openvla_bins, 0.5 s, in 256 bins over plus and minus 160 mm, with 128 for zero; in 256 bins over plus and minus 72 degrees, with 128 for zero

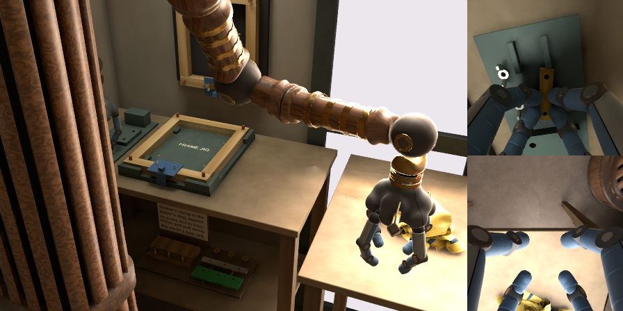R 330 204 1111, 1 85 52, -38 -48 79, 65, tips 0 -42 179, 42 0 179, 0 42 179, -42 0 179. L -430 -32 1732, 1 85 52, -98 11 -16, 18, tips 0 19 178, 18 -2 177, 2 -18 177, -19 2 178. Base. Camera 895, -1 -85 -52

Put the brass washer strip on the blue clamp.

128 128 128 128 128 128 85 128 128 128 128 128 128 128 128 128 128 128 128 166 92 93 127 99 110 5 128 128 128 128 128 128 128 128 128 128 128 128 128 128 128
